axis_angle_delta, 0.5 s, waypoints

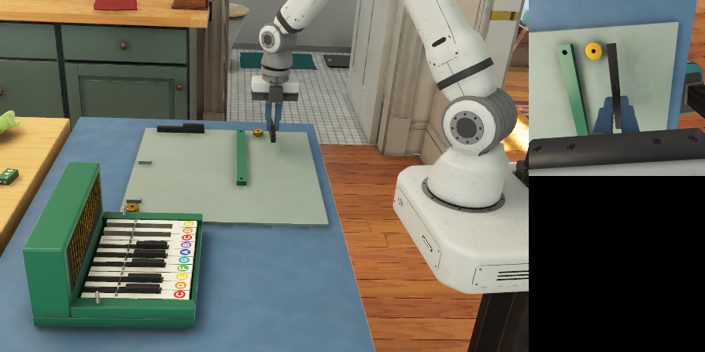R 396 -373 951, 0 0 -100, -100 8 0, 10. Camera 647 1046 1571, -15 -87 -47, -99 14 5

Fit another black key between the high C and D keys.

position: 6.6 10.2 3.0; rotation: 0.00 0.00 1.00 19.3; gripper: 0.0
